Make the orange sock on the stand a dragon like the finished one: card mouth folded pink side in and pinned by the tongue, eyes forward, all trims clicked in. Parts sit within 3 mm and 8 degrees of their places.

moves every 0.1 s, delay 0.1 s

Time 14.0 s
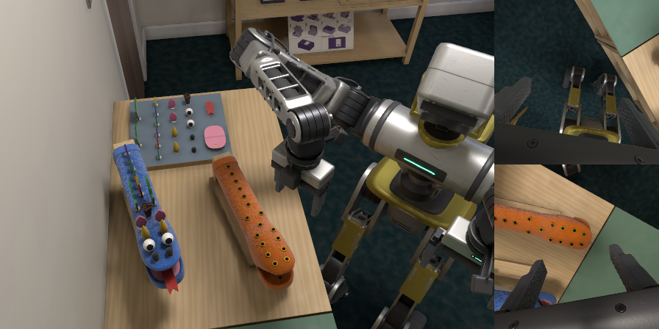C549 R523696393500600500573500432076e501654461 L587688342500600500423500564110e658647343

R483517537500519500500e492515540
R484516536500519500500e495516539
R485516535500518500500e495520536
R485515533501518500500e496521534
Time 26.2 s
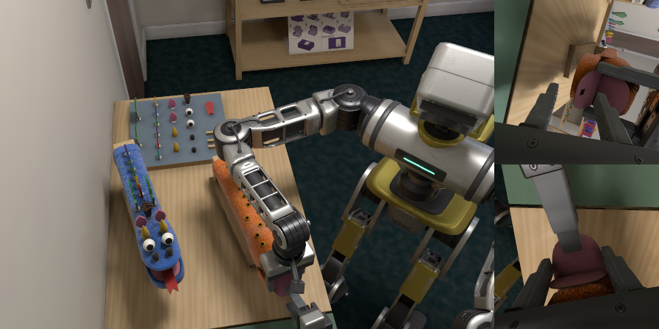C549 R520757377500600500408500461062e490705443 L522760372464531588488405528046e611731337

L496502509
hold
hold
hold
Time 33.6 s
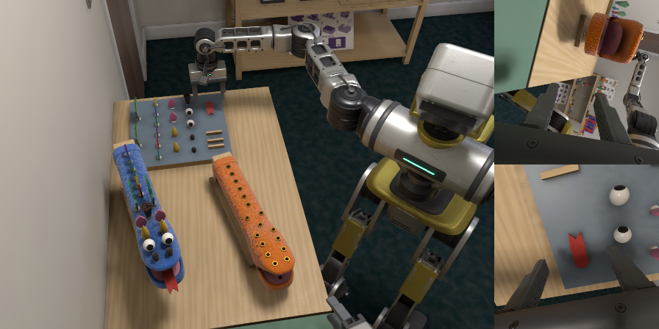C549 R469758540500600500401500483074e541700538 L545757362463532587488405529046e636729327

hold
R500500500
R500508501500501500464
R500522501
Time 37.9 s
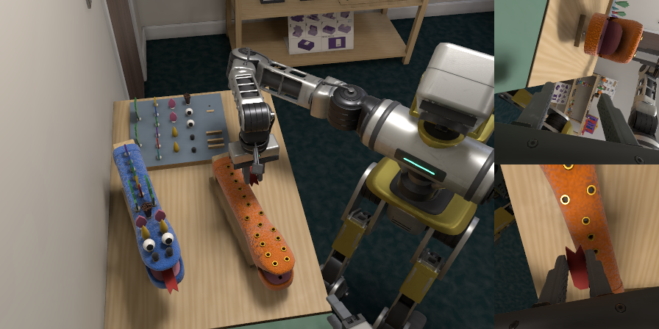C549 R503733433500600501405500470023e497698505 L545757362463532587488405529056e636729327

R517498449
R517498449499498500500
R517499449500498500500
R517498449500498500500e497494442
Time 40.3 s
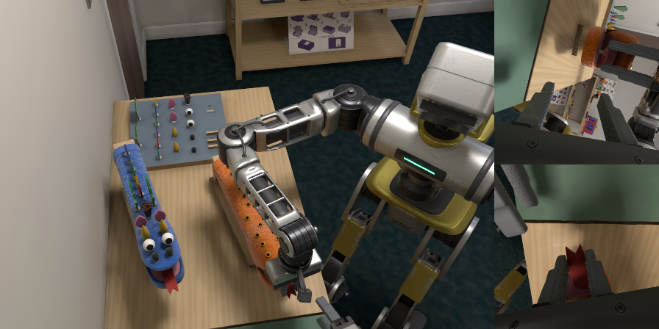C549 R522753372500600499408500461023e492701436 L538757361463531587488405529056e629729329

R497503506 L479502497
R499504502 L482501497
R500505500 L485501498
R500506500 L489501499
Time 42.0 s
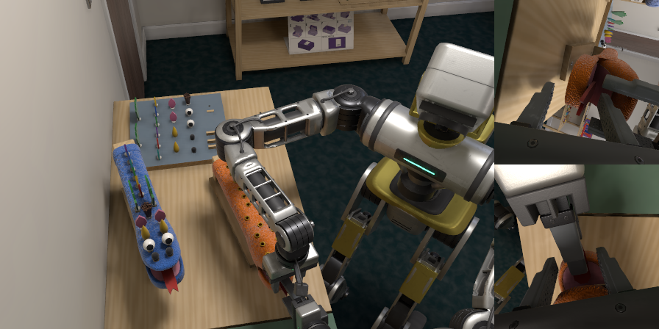C549 R521752374500600500408500461050e491702440 L520760376463530588489405528056e611731337

R500484500 L497508508
R500495500 L499510503
L499510500
L500511500
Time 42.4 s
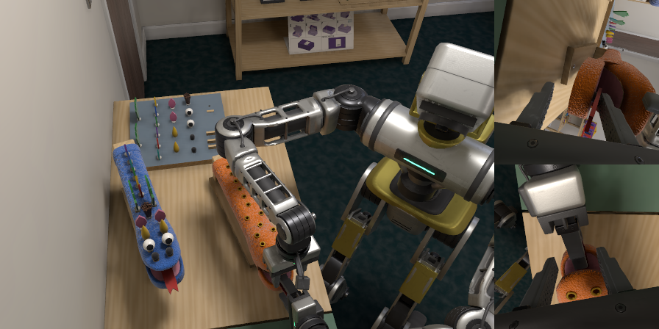C549 R521746374500600500408500461050e491699439 L519763379463530588489405528057e609733339

hold
hold
L500504499
L500499499
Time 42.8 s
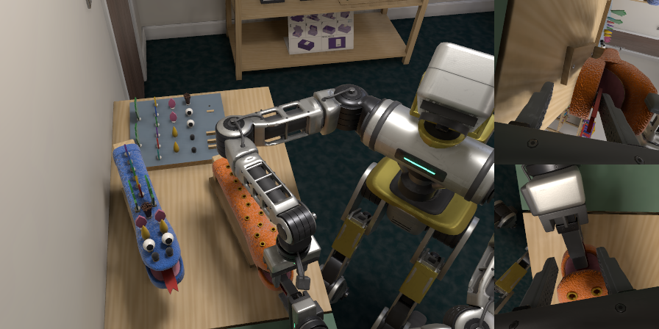C549 R521746374500600500408500461050e491699439 L519763379463528589490404526058e609734340

L500498499
hold
hold
hold
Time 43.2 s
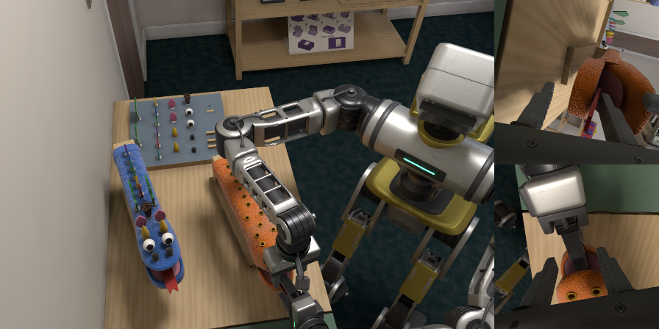C549 R521746374500600500408500461050e491699439 L519763379463530588489405528056e609733340

R500487500500500500484 L501497497
R499475502 L503495494
R494469514 L505494490
R487470528500501500500 L506495486
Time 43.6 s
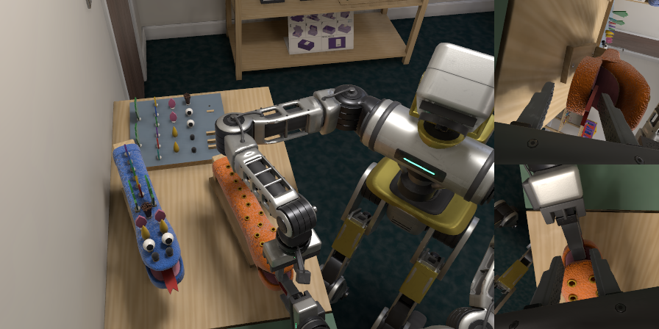C549 R521739375500600500408500461034e491696439 L520761377463530588489405528056e610733339

R481477539 L508494480e506492493
R478486545500502500500 L511492477
R478491548501502500500 L515490477
R478493548501502500500 L518487481
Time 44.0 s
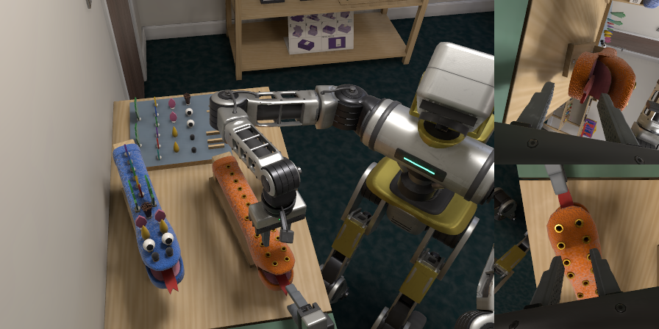C549 R512730393500600499407500464034e487693456 L524758368463530588489405528056e613730336

R478495548501502500500e500500554 L522485488
R477498548501502500500 L524484494
R477503548500502500500 L525483500
R478508548500502500500 L526484503
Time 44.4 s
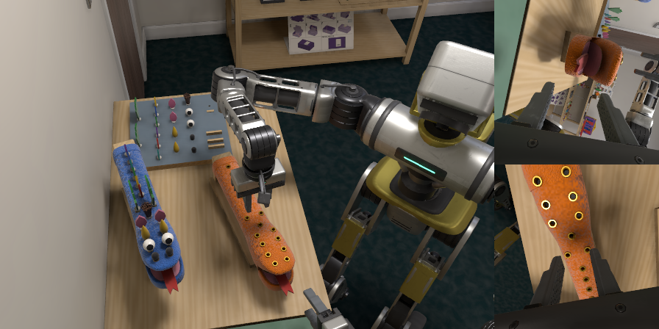C549 R503729414500600499406500466034e487693479 L533751364463531588489405528056e622727330

R478510547501502500500 L526483505
R478512546501503500500 L525483505e528492491
R478512547 L525483505
R478512547501502500500 L525483506
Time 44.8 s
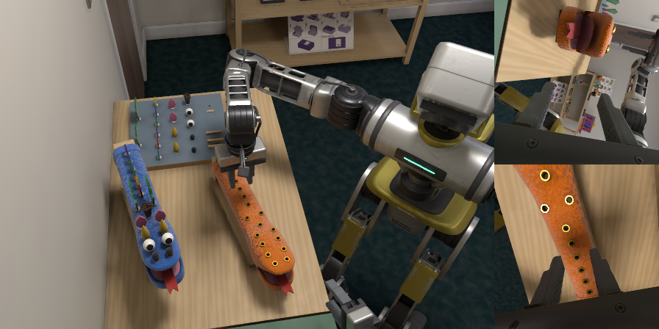C549 R493734435500600499405500470034e495697502 L545744365463531588489405528056e635725326

R478512547500503500500 L525482505500500500500
R477513547500503500500e530503535 L525483505
R478512547501502500500e529504529 L525483505
R478512546501502501500e528503526 L524483505
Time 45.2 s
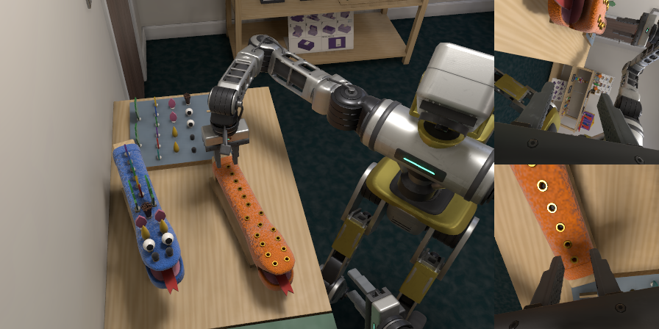C549 R484739456500600500404500473034e509699520 L556736368463531588488405529056e647722324

R478513546500502501500e527501522 L524483505
R478513547500503500500e524501518 L522485505
R478512547e520500514 L518488504
R477512546500502500500e517500511 L514491503
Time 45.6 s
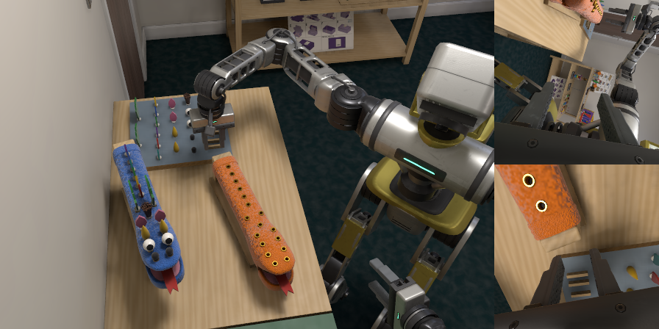C549 R474744477500600500403500477034e521699529 L566729370463531588488405528056e657718324

R477513546500502501500e513500508 L508495502
R478512547501502501500e510501506
R478512547501502500500e506500504
R478512546500502500500e502500502
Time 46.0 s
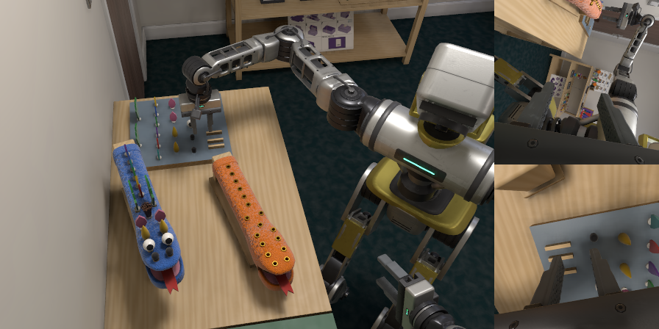C549 R465750498500600500402500480034e528700533 L569728370463531588489405528056e661717324

R478512545500502500500e498500500
R479512543e495501498
R483510535501501501500e494501498
R487507526501501501500e494501497
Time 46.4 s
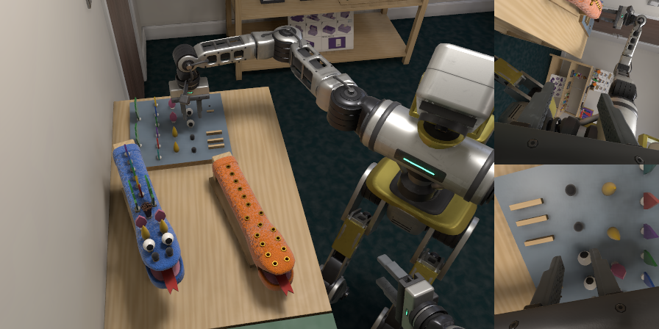C549 R456755518500600500402500482034e527700533 L569728370463531588488405528056e661717324

R493503513
hold
R500500500
R500500500
R500502500
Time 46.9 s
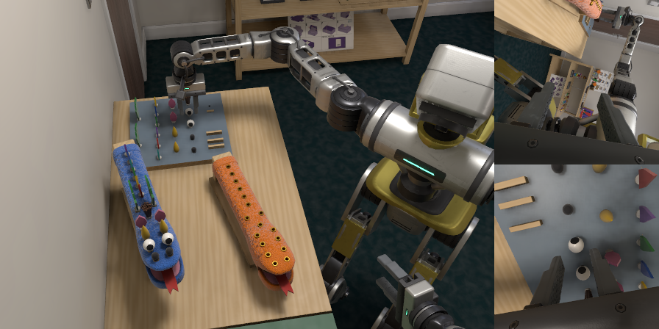C549 R454756523500600500401500483034e525700532 L569728370463531588489405528056e661717324

R500515500500501500500
R500528500
R500532500
R500527500
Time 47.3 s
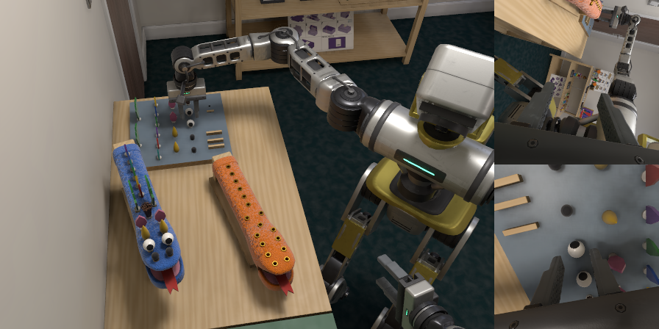C549 R454763523500600500401500484034e525700532 L569728370463531588489405528056e661717324

R500515500499500500500
R500505500
Re501504500
hold
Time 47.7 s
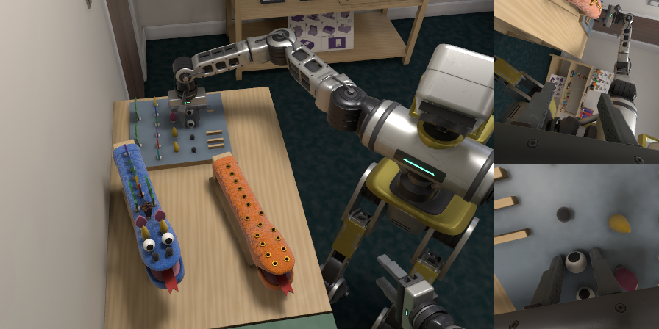C549 R454770523500600500401500484034e524701531 L569728370463531588489405528056e661717324

hold
R500500500500500500466
hold
hold
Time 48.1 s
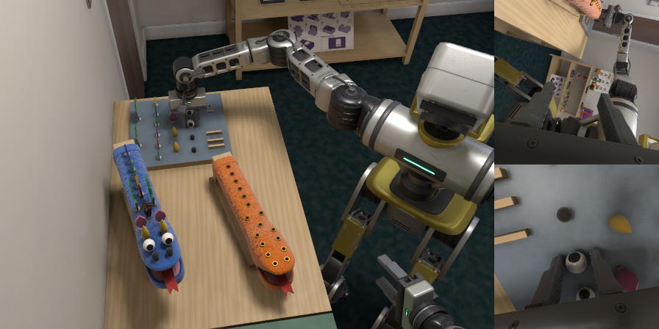C549 R454770523500600500401500484032e524702531 L569728370463531588488405528056e661717324

hold
R500498500
R500491500
R501484497
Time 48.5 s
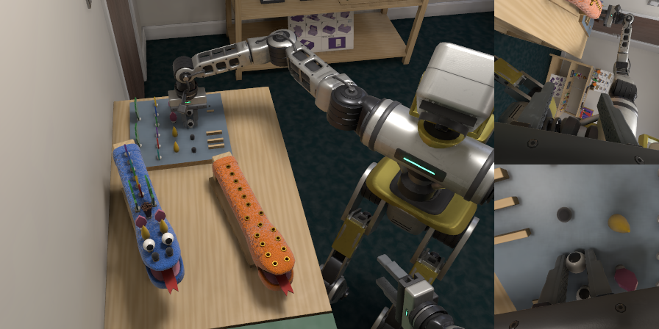C549 R454770523500600500401500484023e524702531 L569728370463531588489405528056e661717324

R504478486
R507476473501499500500
R511477462e502499501
R513479456500498499500
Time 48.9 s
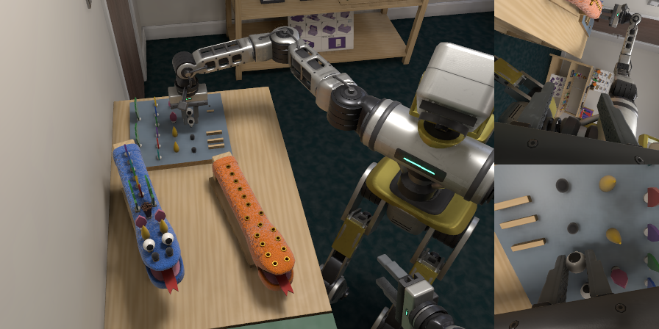C549 R456760515499600501401500483023e526700532 L569728370463531588489405528056e661717324

R513480453499498499500
R513481452499498499500
R513481452500497500500
R513481452500497500500e485501491
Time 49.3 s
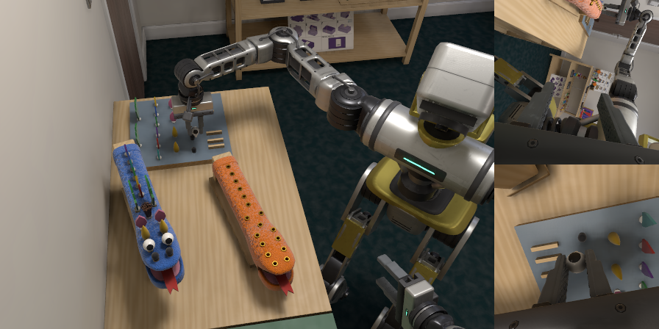C549 R461751494500600500402500480023e524699531 L569728370463531588489405528056e661717324

R513480453500498500500e482503488
R513480453500498499500
R513481453500497499500
R514482452499497500500
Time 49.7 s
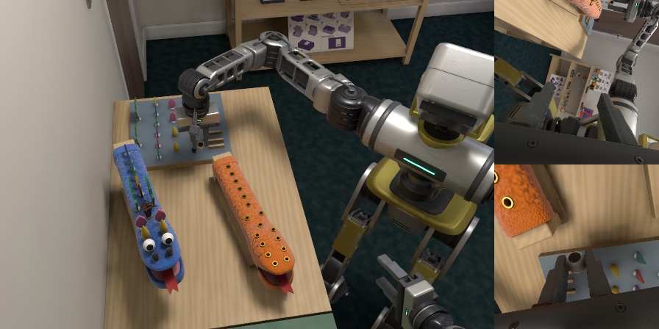C549 R467742473500600501403500476023e516700526 L569728370463531588489405528056e661717324

R515483452499498500500
R517485452500498500500
R520489453500497500500
R523493454500497499500
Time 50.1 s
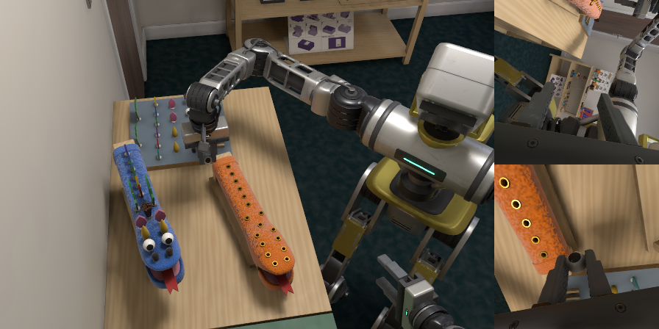C549 R474735451500600500404500473023e505699516 L569728370463531588489405528056e661717324

R525495454500497499500
R526497454499497500500
R527497454499497500500e482494464
R527497455e483493459
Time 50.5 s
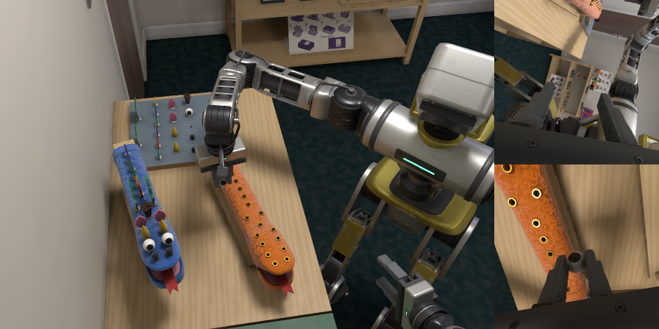C549 R484733431500600500405500468023e495698502 L569728370463531588489405528056e661717324

R526498455500498500500e485493457
R526498455500497500500
R527497454
R527497454499498500500
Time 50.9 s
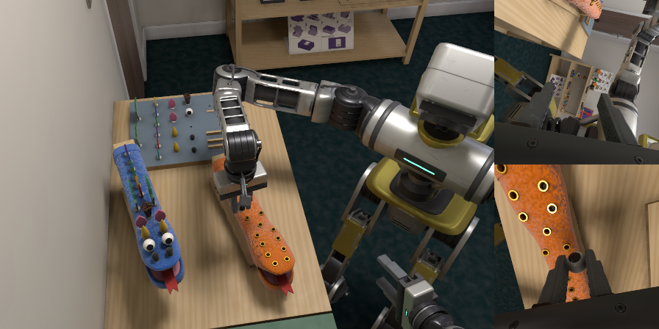C549 R496732411500600501406500465023e488695483 L569728370463531588489405528056e661717324

R526498455499498500500
R525498458500498500500
R520498466
R515498475499499500500
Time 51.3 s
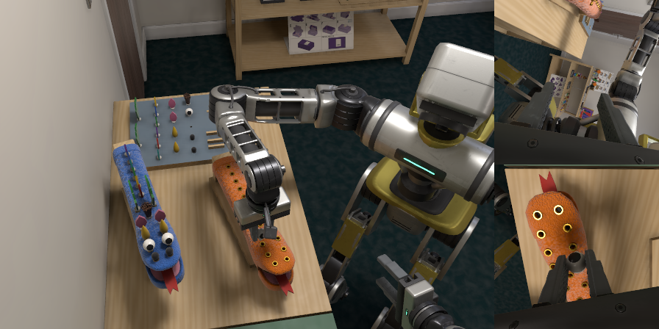C549 R507731391500600501407501462023e486693461 L569728370463531588489405528056e661717324

R508499487
R502500496
hold
hold
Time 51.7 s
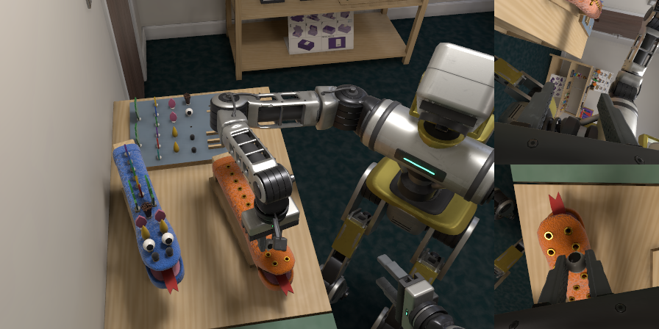C549 R510731386500600500408500462023e487692453 L569728370463531588489405528056e661717324

R500509501
R500518502500499500500
R500519502
R501515500
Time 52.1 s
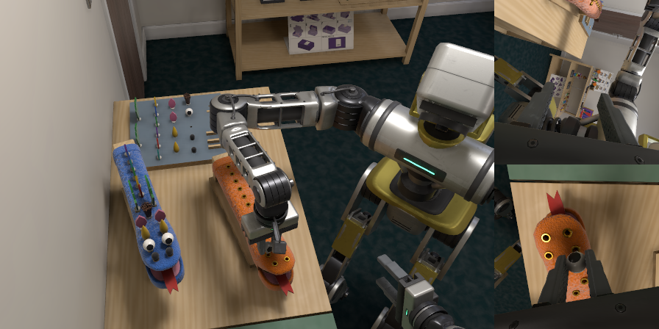C549 R510736387500600500408500461023e487694454 L569728370463531588489405528056e661717324

R501517500
R500518500
R499515500
R499514500
